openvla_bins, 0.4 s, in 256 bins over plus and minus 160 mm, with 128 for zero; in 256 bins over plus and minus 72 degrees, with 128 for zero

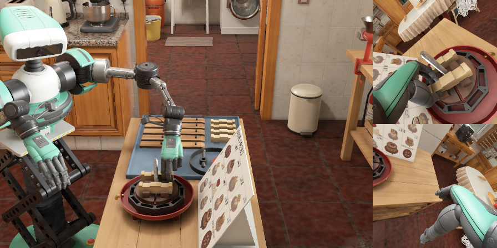R -396 154 1358, 0 89 46, 80 28 -54, 96, tips 15 -12 123, 21 106 124, 4 106 125, -13 107 122, -28 104 102. L -69 179 1635, -2 89 45, 4 -45 89, 18, tips 15 -31 124, 23 -64 125, 6 -64 125, -10 -43 56, -22 -41 51. Base. Camera 1030, 0 -89 -46

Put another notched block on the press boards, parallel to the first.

128 128 128 128 128 128 255 128 128 128 128 128 128 128 128 128 128 128 128 128 128 128 128 131 129 128 128 128 9 128 128 128 128 128 128 128 128 128 128 128 128 128 128 128 128 128 128
